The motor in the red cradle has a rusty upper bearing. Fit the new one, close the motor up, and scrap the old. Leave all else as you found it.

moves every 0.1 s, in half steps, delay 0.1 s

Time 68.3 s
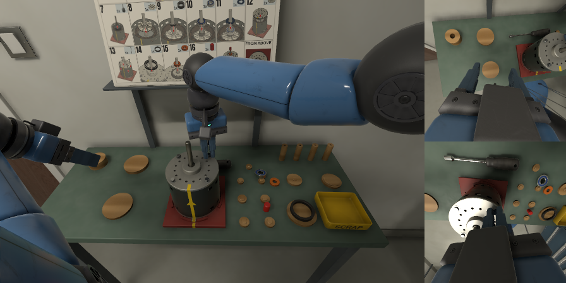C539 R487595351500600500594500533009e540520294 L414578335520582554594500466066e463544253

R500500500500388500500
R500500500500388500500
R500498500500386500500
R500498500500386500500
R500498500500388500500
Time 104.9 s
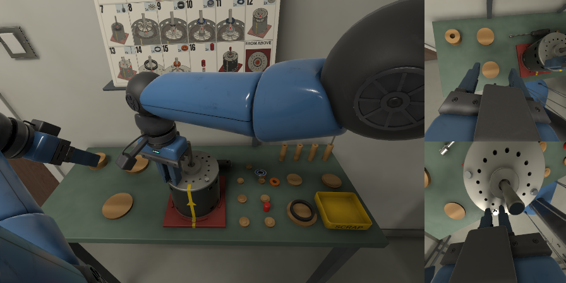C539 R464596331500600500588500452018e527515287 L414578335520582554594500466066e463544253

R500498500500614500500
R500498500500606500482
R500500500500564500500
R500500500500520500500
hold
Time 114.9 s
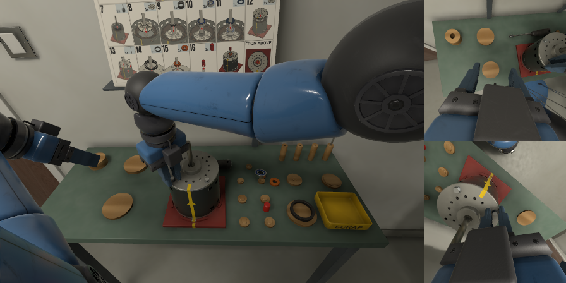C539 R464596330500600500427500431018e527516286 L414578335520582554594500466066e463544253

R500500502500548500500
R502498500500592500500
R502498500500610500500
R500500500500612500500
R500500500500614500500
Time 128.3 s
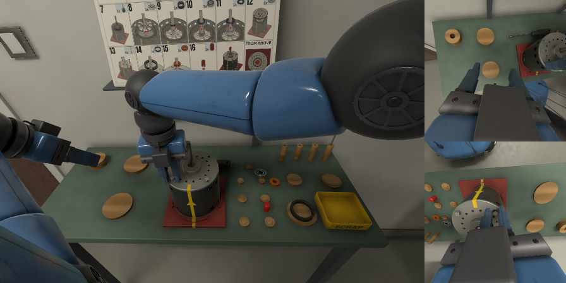C539 R464595331500600500400500491018e527515287 L414578335520582554594500466066e463544253

R500498498500608500500
R500498500500608500500
R500500500500610500500
R500500500500610500500
R500500500500608500500
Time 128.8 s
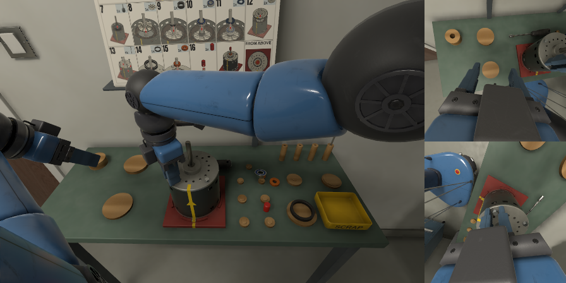C539 R464595331500600500442500582018e527516287 L414578335520582554594500466066e463544253

R500500500500608500500
R500498500500608500500
R500498500500608500500
R502500500500610500500
R502500500500608500500
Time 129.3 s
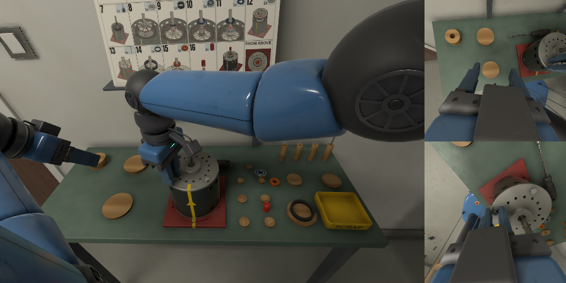C539 R464595331500600500551500586018e527516287 L414578335520582554594500466066e463544253

R500500500500608500500
R500498500500610500500
R500498498500610500500
R500500498500600500482
R500500500500562500500
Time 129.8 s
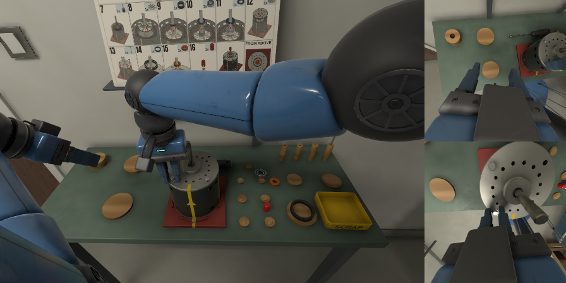C539 R464595331500600500600500498018e527516287 L414578335520582554594500466066e463544253

hold
hold
hold
hold
hold
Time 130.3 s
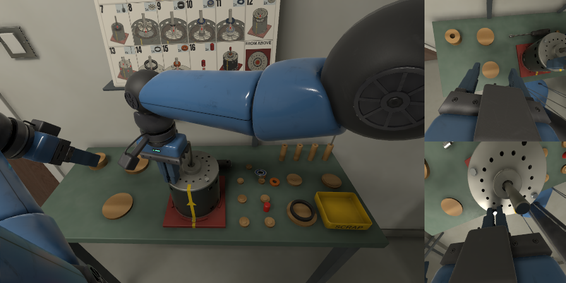C539 R464595331500600500596500471009e527515287 L414578335520582554594500466066e463544253

hold
R500500500500458500500
R500500500500414500500
R500500500500400500500
R500500500500398500500
R500500500500398500500
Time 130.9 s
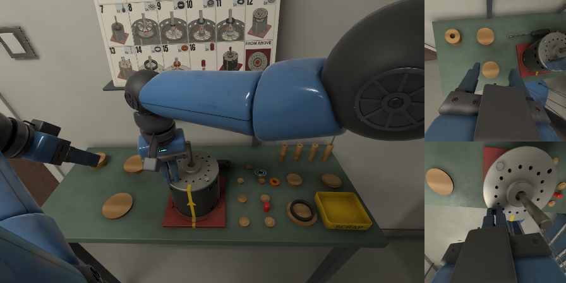C539 R464595331500600500595500532009e527515287 L414578335520582554594500466066e463544253

R500500500500398500500
R500500500500400500500
R500498500500402500500
R500494500500412500500
R500492500500430500500
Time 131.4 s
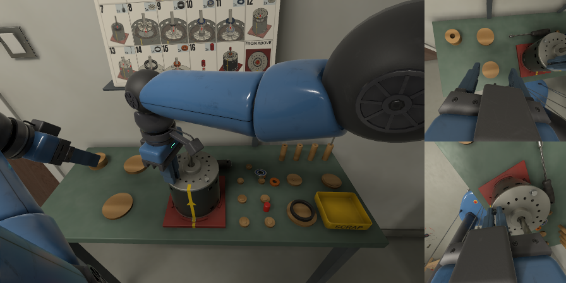C539 R464595331500600500536500593009e527516286 L414578335520582554594500466066e463544253

R500494498500460500500
R502498498
hold
hold
R500482500
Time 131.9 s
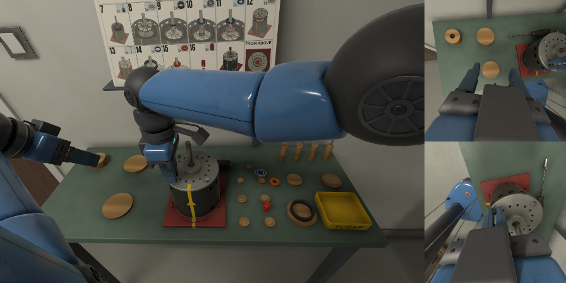C539 R464594331500600500504500600009e528516286 L414578335520582554594500466066e463544253

R500464500
R502450500
R500440500
R500436500
R500436498
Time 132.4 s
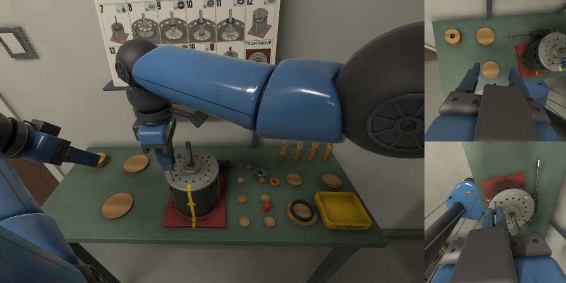C539 R464582331500600500504500600009e530519285 L414578335520582554594500466066e463544253

R500436498
R500436500
R500448500
R502462500
R502480500
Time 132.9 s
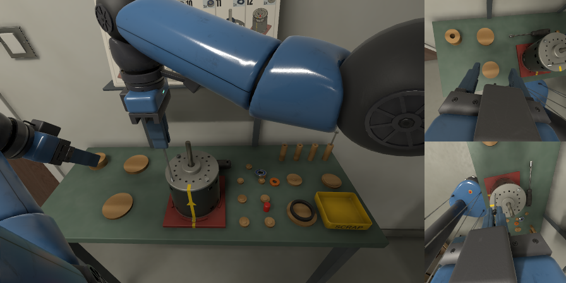C539 R464566331500600500504500600009e529518285 L414578335520582554594500466066e463544253

R500492500
hold
hold
hold
R507496495505510505500
R521490491510522513500
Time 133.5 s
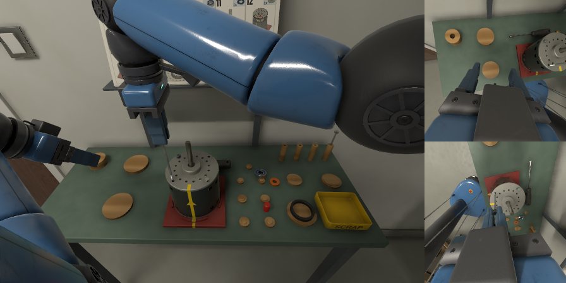C539 R464564331500600500504500600009e529518285 L414578335520582554594500466066e463544253

R549482487510532515500
R573476490510540515500
R589480502508544513500
R596484519508544511500
R594492533505542509500
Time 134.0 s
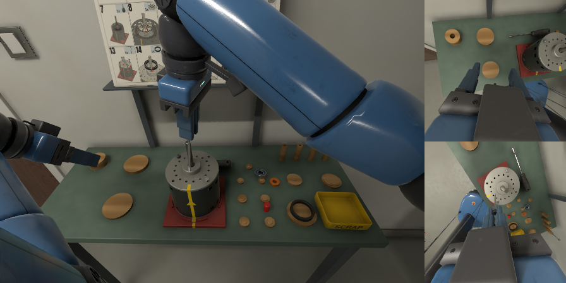C539 R482559329488598513540493592009e544532277 L414578335520582554594500466066e463544253

R591498544505540507500
R588502552505536505500
R586504554505534505500
R585506557505532505500
R585508557503530506500
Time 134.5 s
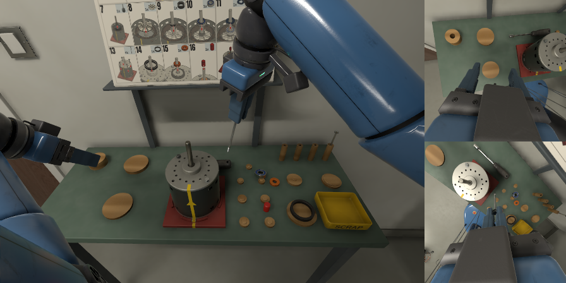C539 R507559342487597522570493572009e559538275 L414578335520582554594500466066e463544253

R585510559503530506500
R583514559503528506500
R581516559503528504500
R581516557500526502500
R583516555500526502500
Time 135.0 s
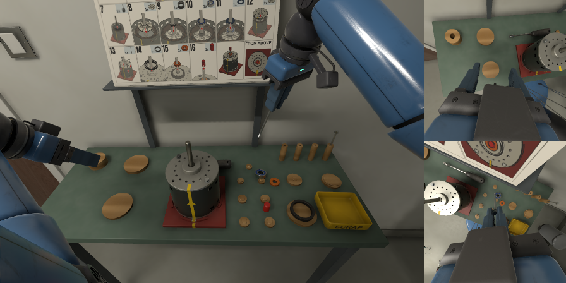C539 R528562357488596527585496552009e568539277 L414578335520582554594500466066e463544253

R584516553498526502500
R586518550498526502500
R588522548496526503500
R587524544494526501500
R588526540492526499500
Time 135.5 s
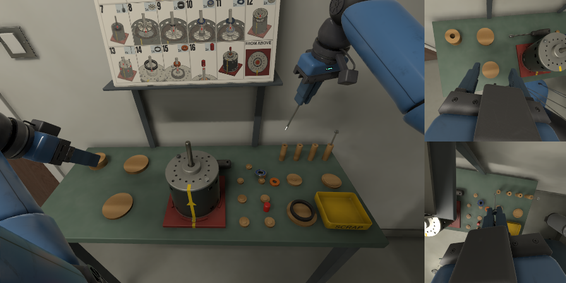C539 R554568373493596526596500527009e574538283 L414578335520582554594500466066e463544253

R590530536486528498500
R585532528479528497500
R569534516475526497500
R551536507473522498500
R529532502479514497500
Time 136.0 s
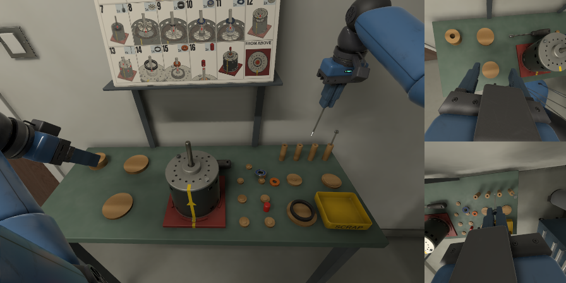C539 R576578381499600509600501501009e580532295 L414578335520582554594500466066e463544253

R510524499488506498500
R502514498
hold
R500498498500500500500
hold
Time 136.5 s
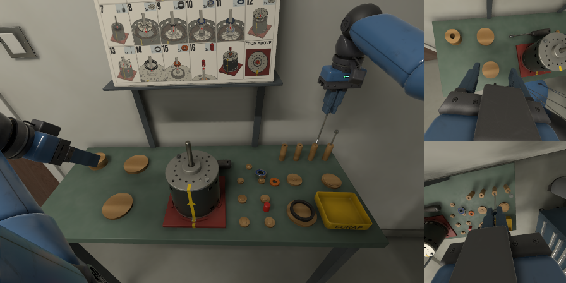C539 R578582381500600500600500496009e581528301 L414578335520582554594500466066e463544253

hold
hold
hold
R498506500
R496512501
hold
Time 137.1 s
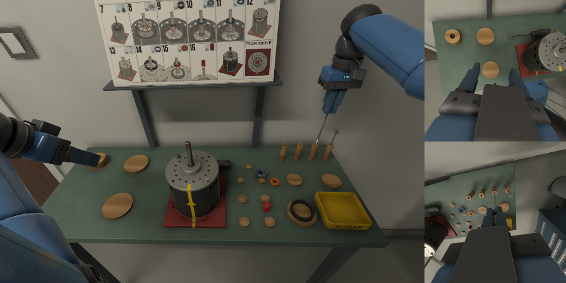C539 R578582381500600500600500496009e581528301 L414578335520582554594500466066e463544253

R500502500
hold
hold
hold
R500504498
R500508498
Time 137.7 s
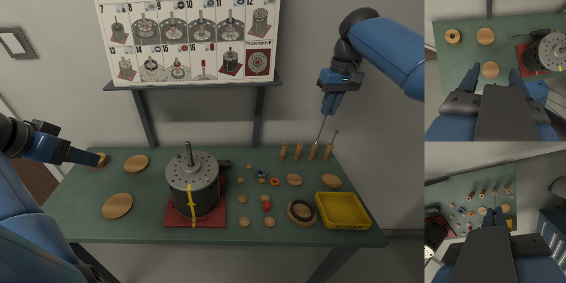C539 R578584381500600500600500496009e581528301 L414578335520582554594500466066e463544253

R500508498
R500508500
hold
hold
hold
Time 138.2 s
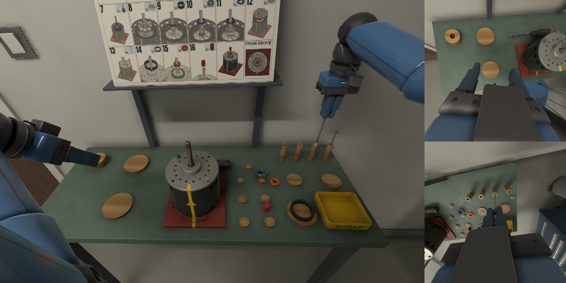C539 R578586381500600500600500496009e581528301 L414578335520582554594500466066e463544253

R500514500
R500532500
R500542500
R500544500
R500542500
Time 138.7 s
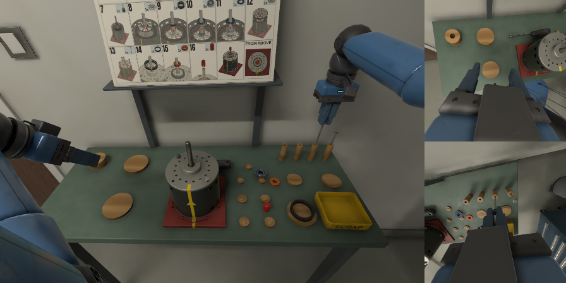C539 R578594381500600500600500496009e581528301 L414578335520582554594500466066e463544253

R500538498
R500528498
R500518498
R500508500
hold
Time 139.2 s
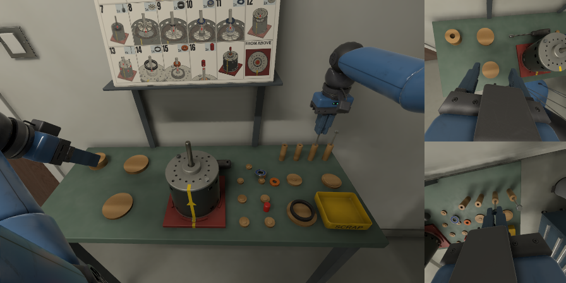C539 R578602381500600500600500496009e581527302 L414578335520582554594500466066e463544253

hold
R500500500500500500515
R500500500500500500513
hold
hold
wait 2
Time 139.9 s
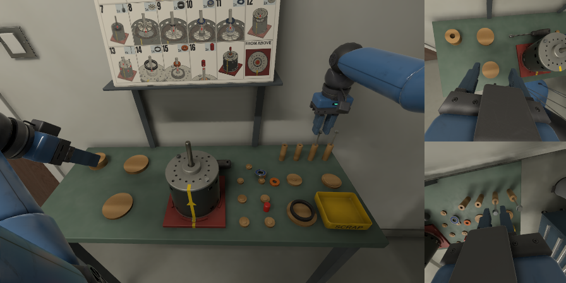C539 R578602381500600500600500496022e581527303 L414578335520582554594500466066e463544253

hold
hold
R500478498500502500500
R495458495500504500500
R479452479500510500500
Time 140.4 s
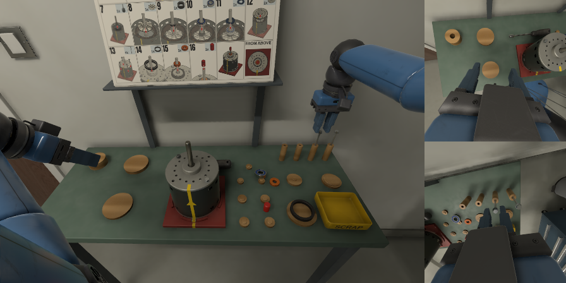C539 R578599381500600500600500495022e581528302 L414578335520582554594500466066e463544253

R462452463500518500500
R444458447500524500500
R430468435498528500500
R425476430498530500500
R424478432500530500500
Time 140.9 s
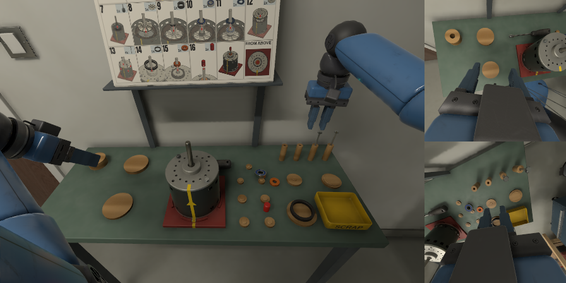C539 R564587368500600500597500475022e577535290 L414578335520582554594500466066e463544253

R422480434500532500500
R420482437498532502500
R415482441498532502500
R411484444498532500500
R408486450498532500500
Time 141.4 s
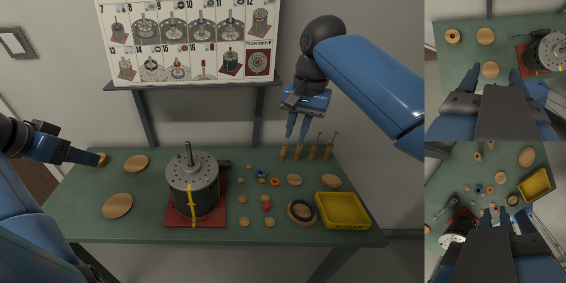C539 R541582351500600501585500447022e571539278 L414578335520582554594500466066e463544253

R407490455500530502500
R405494459500528502500
R404496461498526500500
R402500465498524500500
R402506467500524502500
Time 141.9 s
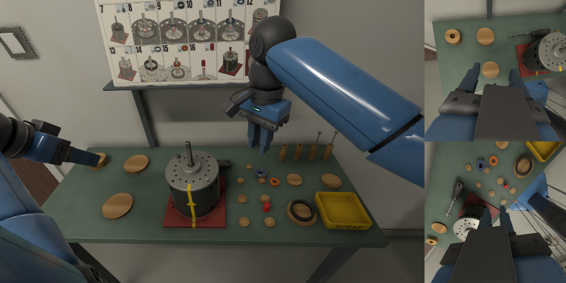C539 R518580340501600500569500428022e563539276 L414578335520582554594500466066e463544253

R403514469500522502500
R405522471500520500500
R416530476500520502500
R430538480500518502500
R458540488500512502500
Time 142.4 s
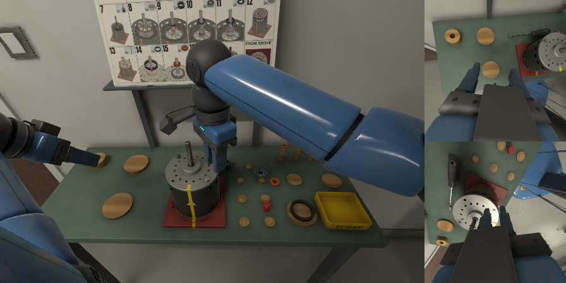C539 R490586331501600500551500414022e550534278 L414578335520582554594500466066e463544253

R485536496500506502500
R498522500
hold
hold
hold
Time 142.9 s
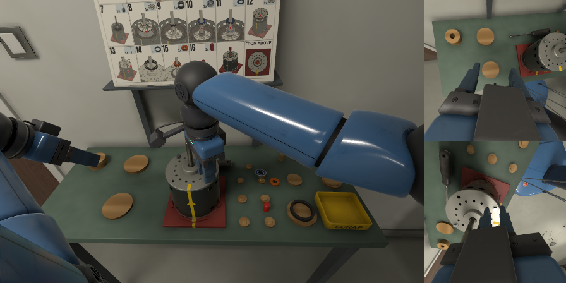C539 R486592330500600500547500412022e547532278 L414578335520582554594500466066e463544253

hold
hold
hold
R500508500
R500516498
